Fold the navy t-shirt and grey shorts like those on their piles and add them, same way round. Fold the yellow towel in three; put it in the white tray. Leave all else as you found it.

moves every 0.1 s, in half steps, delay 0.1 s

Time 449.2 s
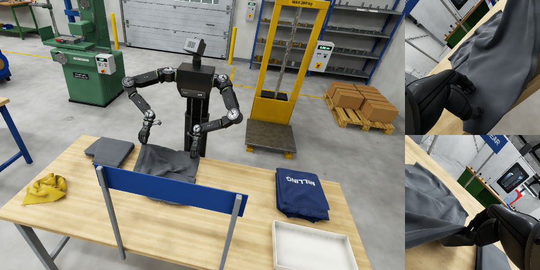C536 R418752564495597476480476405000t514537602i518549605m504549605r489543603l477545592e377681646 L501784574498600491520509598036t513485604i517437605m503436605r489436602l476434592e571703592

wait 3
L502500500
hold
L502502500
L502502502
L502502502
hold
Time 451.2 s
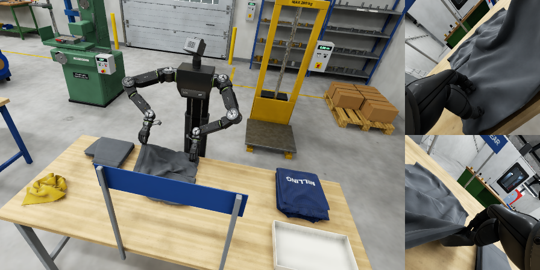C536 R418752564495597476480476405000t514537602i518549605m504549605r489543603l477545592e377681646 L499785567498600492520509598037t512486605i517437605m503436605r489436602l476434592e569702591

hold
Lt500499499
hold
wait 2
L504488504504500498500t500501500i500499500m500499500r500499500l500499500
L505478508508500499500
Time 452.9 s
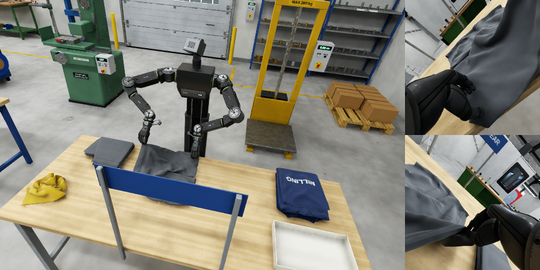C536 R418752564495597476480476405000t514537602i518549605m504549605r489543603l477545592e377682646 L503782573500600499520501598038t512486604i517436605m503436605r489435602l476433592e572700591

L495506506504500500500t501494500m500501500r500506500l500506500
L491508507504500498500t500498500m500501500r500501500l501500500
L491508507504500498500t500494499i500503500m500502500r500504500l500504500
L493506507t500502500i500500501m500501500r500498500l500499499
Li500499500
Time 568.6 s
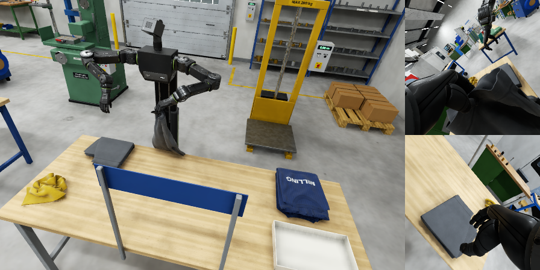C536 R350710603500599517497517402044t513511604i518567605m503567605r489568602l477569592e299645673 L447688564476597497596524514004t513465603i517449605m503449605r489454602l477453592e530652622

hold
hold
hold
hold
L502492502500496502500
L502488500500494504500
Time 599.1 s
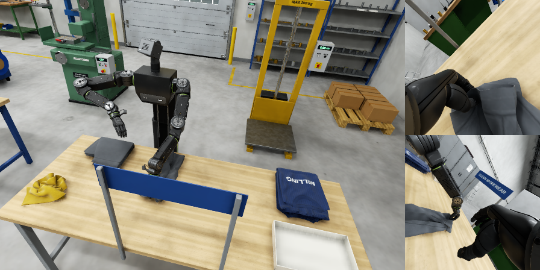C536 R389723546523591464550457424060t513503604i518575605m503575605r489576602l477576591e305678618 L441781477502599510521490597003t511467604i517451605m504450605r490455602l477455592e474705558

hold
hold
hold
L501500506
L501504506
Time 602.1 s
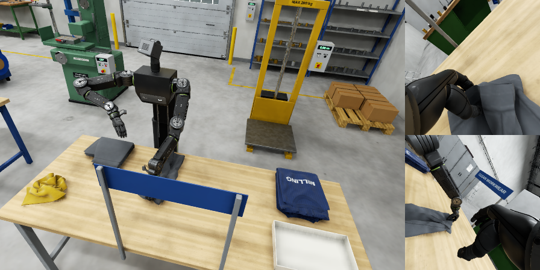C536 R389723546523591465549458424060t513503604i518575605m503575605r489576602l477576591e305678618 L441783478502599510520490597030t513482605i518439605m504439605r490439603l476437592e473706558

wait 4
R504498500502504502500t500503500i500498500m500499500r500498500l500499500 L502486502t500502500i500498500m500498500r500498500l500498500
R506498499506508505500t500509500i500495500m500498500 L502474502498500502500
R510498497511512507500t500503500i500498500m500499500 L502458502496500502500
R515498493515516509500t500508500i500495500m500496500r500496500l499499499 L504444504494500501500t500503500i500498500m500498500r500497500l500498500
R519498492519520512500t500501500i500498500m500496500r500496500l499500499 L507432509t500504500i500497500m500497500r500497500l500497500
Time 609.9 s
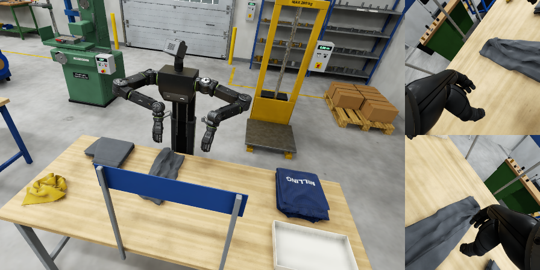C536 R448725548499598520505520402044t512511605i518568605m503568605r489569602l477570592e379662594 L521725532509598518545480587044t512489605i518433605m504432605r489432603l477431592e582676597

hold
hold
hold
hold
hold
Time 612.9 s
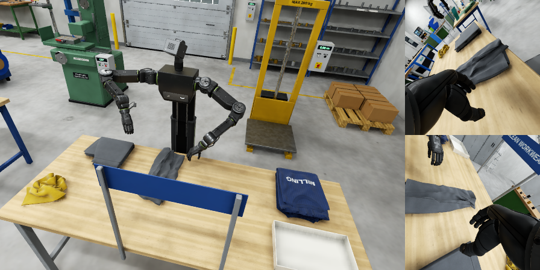C536 R391727566498600505549505413044t512511605i518568605m503568605r489569602l477570592e339667645 L503764545503600500600497499044t512489605i518433605m504432605r489432603l477431592e573693591

R412512536490474495500 L477554534500534504500
R425510530492478497500 L481544528500528504500
R442508523494482497500 L486536523500522502500
R465504515 L493522515500514502500
R483502509498494500500
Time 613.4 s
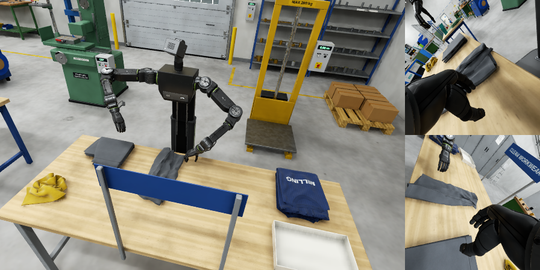C536 R377729572500600500561500421044t512511605i518568605m503568605r489569602l477570592e338670658 L499773550501600500598500481044t512489605i518433605m504432605r489432603l477431592e569698590

hold
L500500502
hold
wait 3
L504500500
R504498502
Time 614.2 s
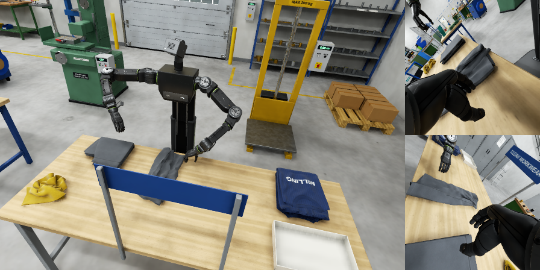C536 R376729572500600499562499422044t512511605i518568605m503568605r489569602l477570592e338670658 L499774550500600500598500480044t512489605i518433605m504432605r489432603l477431592e569699590

hold
hold
hold
hold
Lt504498500i500497500
Lt525485499i501484498m500490502r500496500l500499499
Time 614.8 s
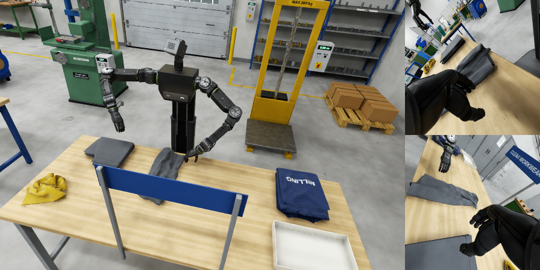C536 R377729572500600499562499422044t512511605i518568605m503568605r489569602l477570592e338670658 L499774550500600500598500480044t513488605i518432605m504432605r489432603l477431592e569699590

Lt542466488i502465491m500468499r499483500l498492498
Lt540450473i503460484m500452489r498466494l494482493
Lt515444463i503467480m500454480r497461486l492475487
Lt490454467r497467481l493479486
Lt485474482i501492492m500488489l496486489
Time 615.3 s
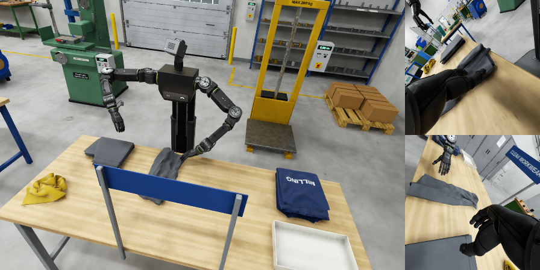C536 R377729572500600499562499422044t512511605i518568605m503568605r489569602l477570592e338670658 L499774550500600500598500480031t557423569i522383586m503375590r486387590l469405580e569699590

Lt490490493i501496496r499492492
Lt496497498r499497497l499496495
L500500500t498499500
L497504494r500499499
L493512485
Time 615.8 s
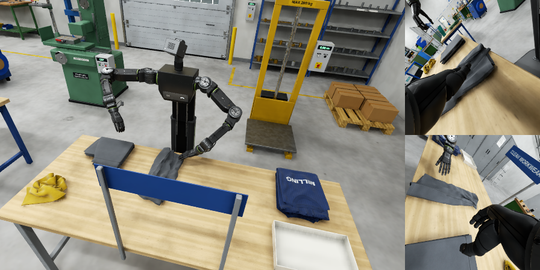C536 R377729572500600499562499422044t512511605i518568605m503568605r489569602l477570592e338670658 L499774550500600500598500480025t547412562i522379581m503371586r485378582l467397572e569699590

L488520479i500500499
L486528475
L482536474i500500499
L482542478
L481552484
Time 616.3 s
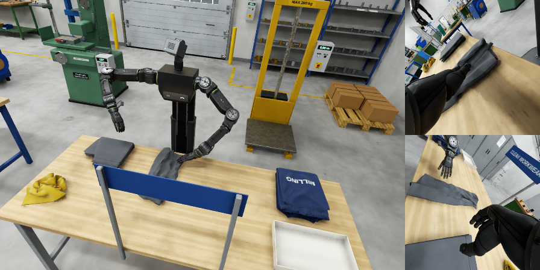C536 R377729572500600499562500422044t512511605i518568605m503568605r489569602l477570592e338670658 L496780545500600500598500480025t546412562i522380581m503371586r485378582l467397571e563703587

L481552490i500500501
L480544494
L474530498498500502500
L466516503
L457506508
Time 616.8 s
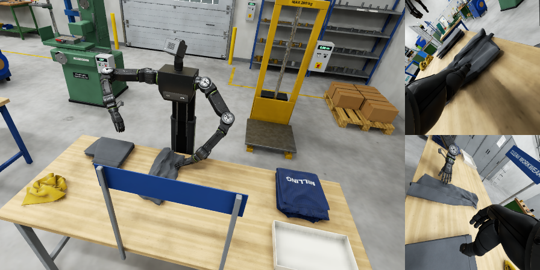C536 R377729572500600499562499422044t512511605i518568605m503568605r489569602l477570592e338670658 L492788544500600500598500480025t546412562i522380582m503371586r485378582l467397571e556709585

L449502512
L440500515e472504481
L438500517
L436498517
L438498515
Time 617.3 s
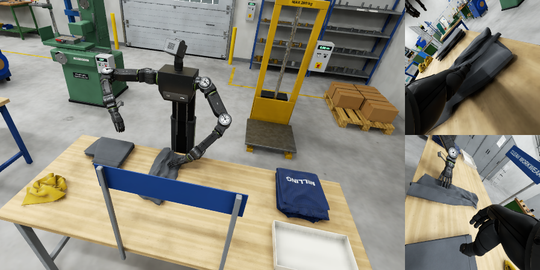C536 R377729572500600499562500422044t512511605i518568605m503568605r489569602l477570592e338670658 L481788546500600500598500480025t546412562i522380582m503371586r485378582l467397571e551710583

L440498517500500500500
L442498515
L444496515
L444496515
L444496517
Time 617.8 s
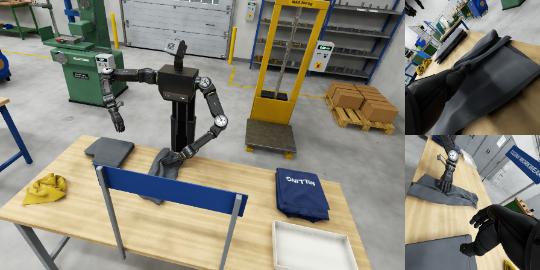C536 R377729572500600499562499422044t512511605i518568605m503568605r489569602l477570592e338670658 L469788549500600500598500480024t546412562i522380582m503371586r485378582l467397571e545711580

L444496517
L446496517
L446496517
L446498517
L444498517e459502488
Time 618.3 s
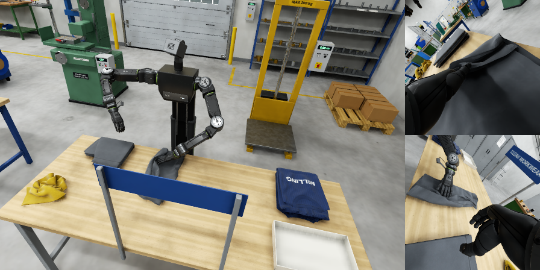C536 R377729572500600499562499422044t512511605i518568605m503568605r489569602l477570592e338670658 L458788552500600500598500480024t546412562i522380582m503371586r485378582l467397571e538713579

L444498517
L444496517
L446496517
L446498517
L446498517
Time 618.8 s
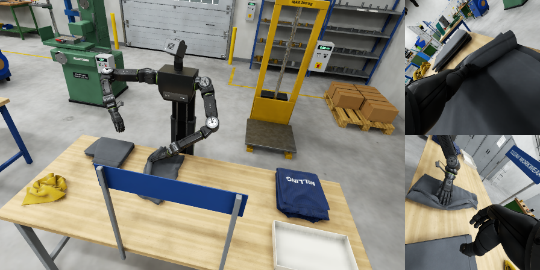C536 R376729572500600499562499422044t512511605i518568605m503568605r489569602l477570592e338670658 L447788555500600500598500480024t546412562i522380582m503371586r485378582l467397571e530713577

L446498515
L448498516
L451496514
L457496514
L467496511
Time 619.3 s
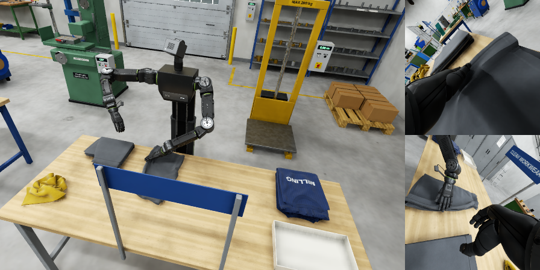C536 R376729572500600499562499422044t512511605i518568605m503568605r489569602l477570592e338670658 L437787557500600500598500480024t546412562i522380582m503371586r485378582l467397571e522715577

L477498508
hold
hold
hold
hold
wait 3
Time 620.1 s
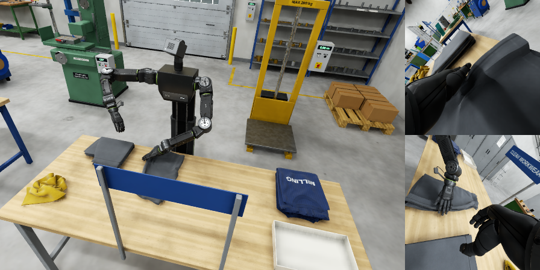C536 R376729572500600499562499422044t512511605i518568605m503568605r489569602l477570592e338670658 L434787558500600500598500480024t546412562i522380582m503371586r485378582l467397571e520715577

L504498502
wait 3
L502486504
L504470504e509482487
L505448507
L507432507
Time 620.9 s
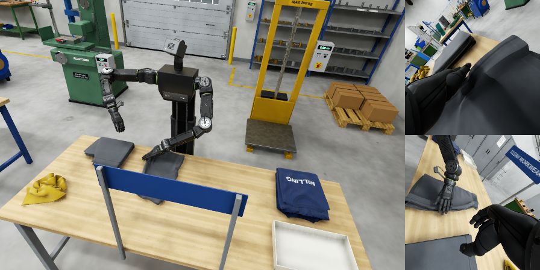C536 R376729572500600499562499422044t512511605i518568605m503568605r489569602l477570592e338670658 L434785558500600500598500480024t546412562i522380582m503371586r485378582l467397571e521713575

L511432507
L518440506
L524456506
L532468505
L544478504
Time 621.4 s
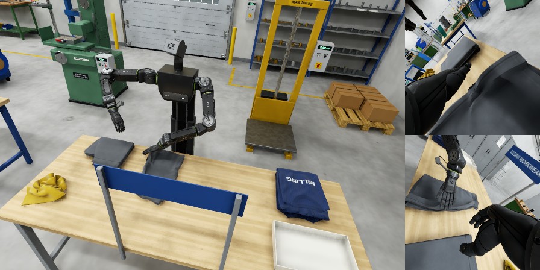C536 R376729572500600499562499422044t512511605i518568605m503568605r489569602l477570592e338670658 L436774559500600499598500480024t546412562i522380582m503371586r485378582l467397571e528708573

L554482503
L568484504
L578486505e567482510
L590488504e575480515
L598490505e581476519
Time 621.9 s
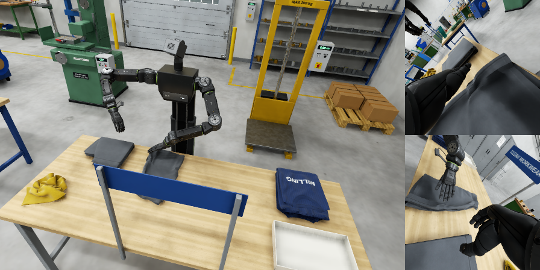C536 R376729572500600499562499422044t512511605i518568605m503568605r489569602l477570592e338670658 L448770560500600499598500480024t546412562i522380582m503371586r485378582l467397571e540705574

L610492504
L618494504
L620496505
L616498504
L600498503
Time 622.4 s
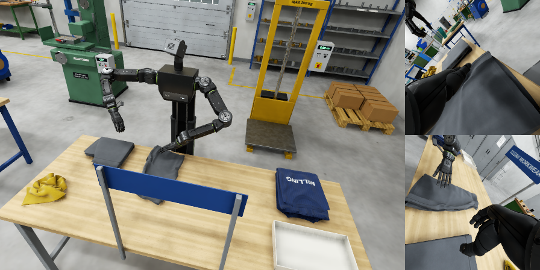C536 R377729572500600499562499422044t512511605i518568605m503568605r489569602l477570592e338670658 L469769560499600499598501480024t546412562i522380582m503371586r485378582l467397571e558700581

L580498503
L550498502
L528500502
hold
hold
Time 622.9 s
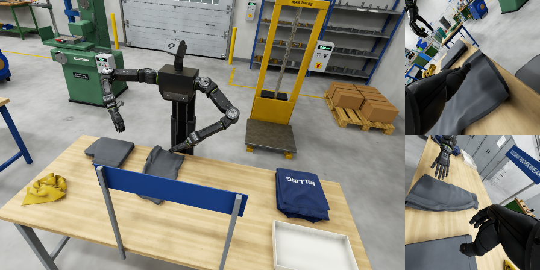C536 R377729572500600499562499422044t512511605i518568605m503568605r489569602l477570592e338670658 L481769560500600500598500480024t546412562i522380582m503371586r485378582l467397571e565698585

hold
hold
L499504508
L499512514
L500522526
L499528532
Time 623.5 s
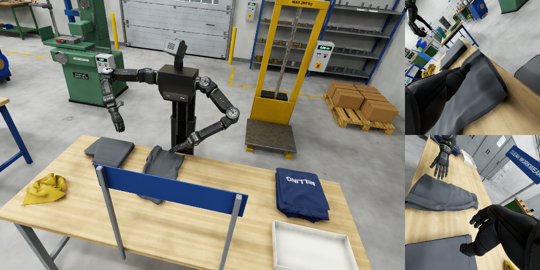C536 R377729572500600499562499422044t512511605i518568605m503568605r489569602l477570592e338670658 L481771562500600500598500480024t546412562i522380582m503371586r485378582l467397571e565699586

L499536538
L498540542
L497542540e494516503
L495542538500500500500
L493542536
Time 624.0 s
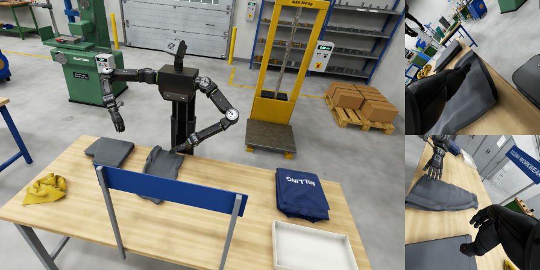C536 R377729572500600499562499422044t512511605i518568605m503568605r489569602l477570592e338670658 L481778569500600500598500480024t546412562i522380582m503371586r485378582l467397571e564702587

L491542531
L485542529
L478542526
L468538521500500500500
L460532519
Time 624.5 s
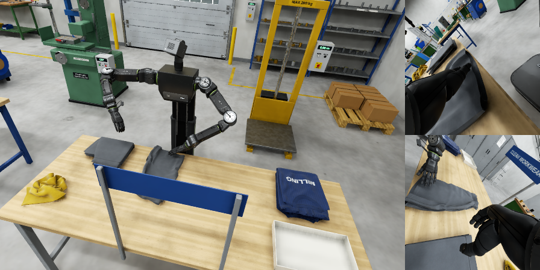C536 R377729572500600499562499422044t512511605i518568605m503568605r489569602l477570592e338670658 L477787574500600500598500480024t546412562i522380582m503371586r485378582l467397571e561707587

L454520518
L450510518
L448504516
L446500515
L444498515
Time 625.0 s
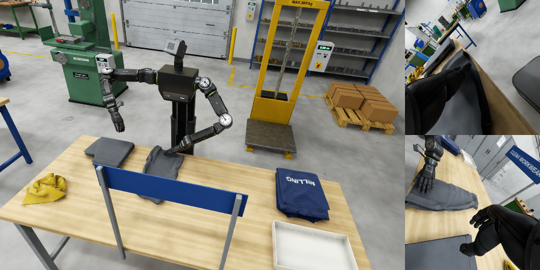C536 R377729572500600499562499422044t512511605i518568605m503568605r489569602l477570592e338670658 L468789577500600500598500480024t546412562i522380582m503371586r485378582l467397571e554711586

L442498515
L442498515
L442498515
L442498515e451516488
L442498515
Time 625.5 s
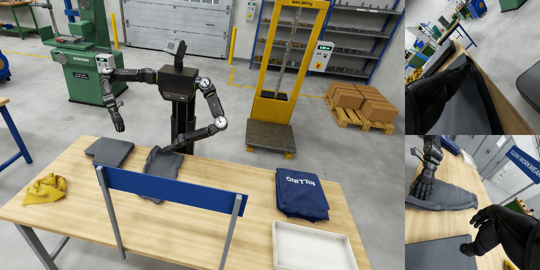C536 R377729572500600499562499422044t512511605i518568605m503568605r489569602l477570592e338670658 L456789580500600500598500480024t546412562i522380582m503371586r485378582l467397571e545715584

L442498515
L442500515
L444500515
L444498515
L445498513
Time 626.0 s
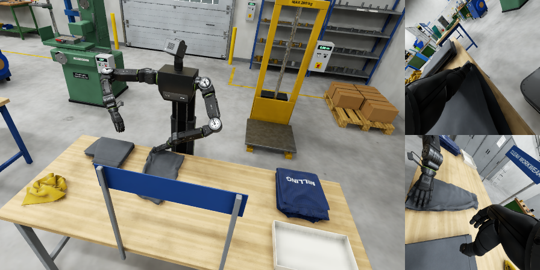C536 R376729572500600499562499422044t512511605i518568605m503568605r489569602l477570592e338670658 L445790582500600500598500480024t546412562i522380582m503371586r485378582l467397571e536719583

L445498513
L449498514
L453498512
L461498511
L471498510
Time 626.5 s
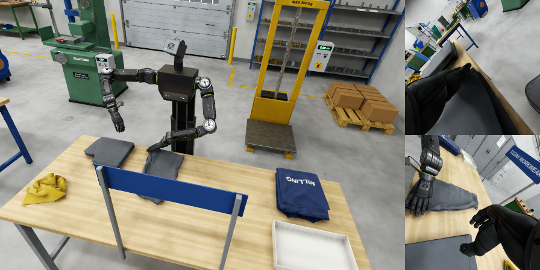C536 R376729572500600499562499422044t512511605i518568605m503568605r489569602l477570592e338670658 L435789584500600500598500480024t546412562i522380582m503371586r485378582l467397571e527721583

L483498507
hold
hold
hold
L502484500500498500500
L502466496
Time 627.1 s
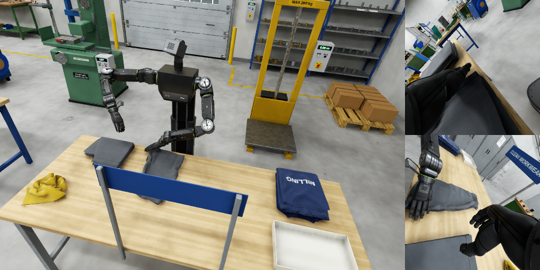C536 R377729572500600499562499422044t512511605i518568605m503568605r489569602l477570592e338670658 L432789585500600500598500480024t546412562i522380582m503371586r485378582l467397571e525722583

L505440490500496500500
L507424485
L510422477500494500500
L514434473500494500500
L519456466500490500500
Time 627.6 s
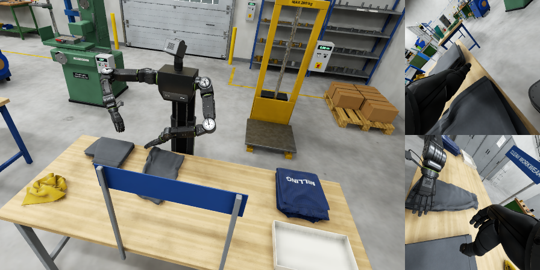C536 R376729572500600499562499422044t512511605i518568605m503568605r489569602l477570592e338670658 L433778582500600500598500482024t546412562i522380582m503371586r485378582l467397571e528717579

L522474460500488500500
L528488452500486500500
L533492449500486500500e527482492
L539494443500484500500e531480493
L546496438498484500500
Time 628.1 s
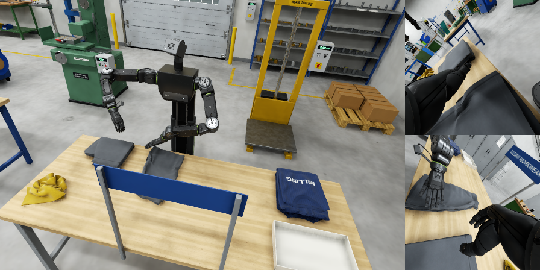C536 R376729572500600499562499422044t512511605i518568605m503568605r489569602l477570592e338670658 L438773574500600500600500491024t546412562i522380582m503371586r485378582l467397571e533714578

L552496432498484500500
L558496429500484500500
L563498423500484500500
L567498418500484500500
L574498412500486500500
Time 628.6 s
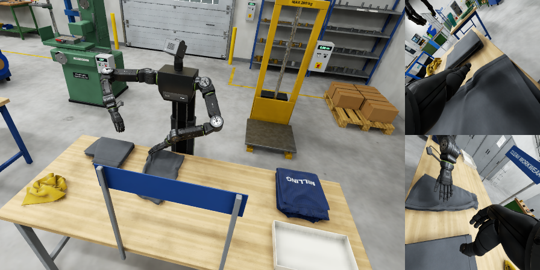C536 R376729572500600499562499422044t512511605i518568605m503568605r489569602l477570592e338670658 L448773560500600500600500501024t546412562i522380582m503371586r485378582l467397571e541710578

L578498406500486500500
L585496401498486500500
L587496397498484500500
L589498397498484500500
L585498403500486500500
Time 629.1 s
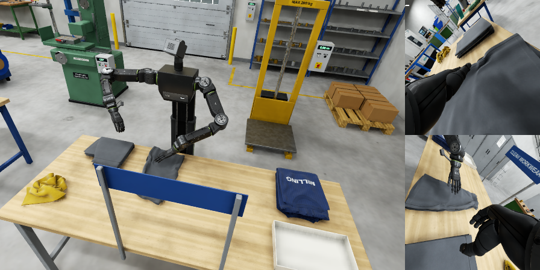C536 R377729572500600499562499422044t512511605i518568605m503568605r489569602l477570592e338670658 L463772541500600500599500511024t546412562i522380582m503371586r485378582l467397571e547706578

L573498418500488500500
L558498437
L536498461498494500500
L520500480
hold
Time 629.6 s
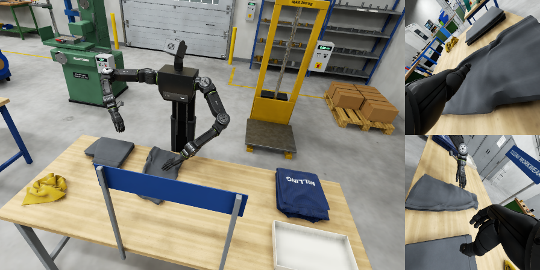C536 R377729572500600499562499422044t512511605i518568605m503568605r489569602l477570592e338670658 L475772527500600500598500518024t546412562i522380582m503371586r485378582l467397571e548706578

hold
hold
hold
B503500500
B512500500
B525500500
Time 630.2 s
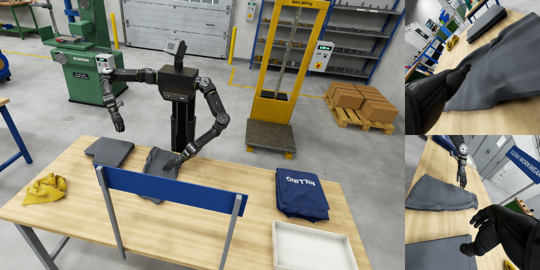C536 R377729572500600499562499422044t512511605i518568605m503568605r489569602l477570592e337670657 L475772526500600500598500518024t546412562i522380582m503371586r485378582l467397571e547706576

B537500499
B544501499
B547501499
B546501500
B540500500
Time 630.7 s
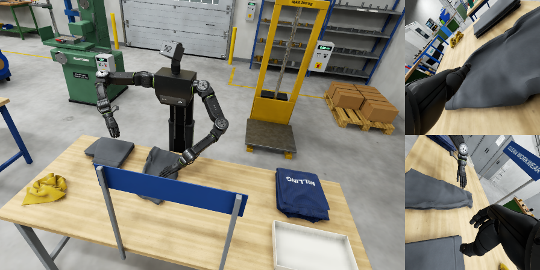C536 R372729551500600500562500421044t512511605i518568605m503568605r489569602l477570592e333670636 L470773505500600500598500518024t546412562i522380582m503371586r485378582l467397571e543706555

B529500500
B515500500
hold
R503496508
hold
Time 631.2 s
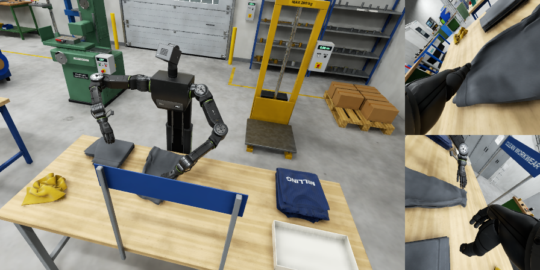C536 R370729542500600499562499421044t512511605i518568605m503568605r489569602l477570592e331670629 L468773495500600500598500518024t546412562i522380582m503371586r485378582l467397571e542706548

hold
hold
hold
hold
hold
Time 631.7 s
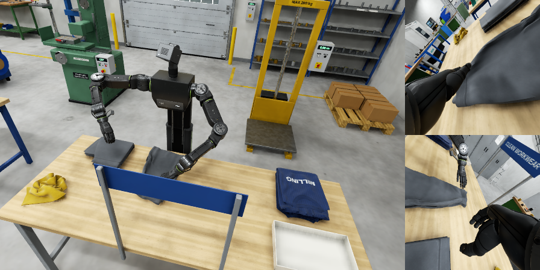C536 R370729541500600500562500421044t512511605i518568605m503568605r489569602l477570592e331670628 L468773495500600500598500518024t546412562i522380582m503371586r485378582l467397571e541706548

L502504504500498500500
L500514502500494500500
L496526500500490500500
L496536500500488500500
L494542501500484502500
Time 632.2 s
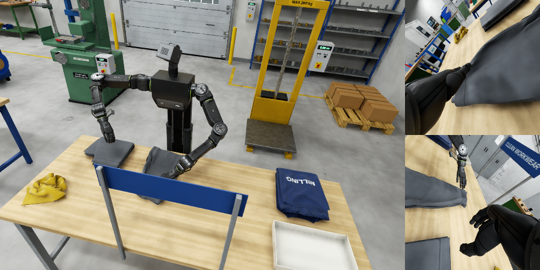C536 R370729542500600499562499421044t512511605i518568605m503568605r489569602l477570592e331670628 L468775495500600500598500521024t546412562i522380582m503371586r485378582l467397571e540707548

L492548503500482502500
L488554503498484502500
L486554499498488500500
L484548499
L478536496500496500500
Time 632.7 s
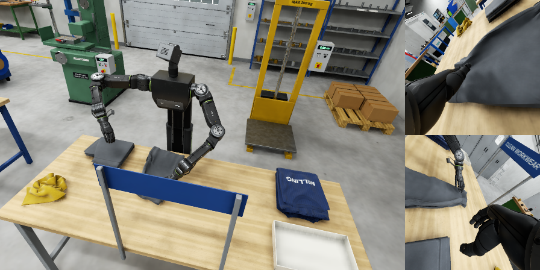C536 R370729542500600499562499421044t512511605i518568605m503568605r489569602l477570592e331670628 L466785495500600500595500531024t546412562i522380582m503371586r485378582l467397571e536712549

L470522495
L462510493
L454502494498498500500
L446500493498496500500
L442498495
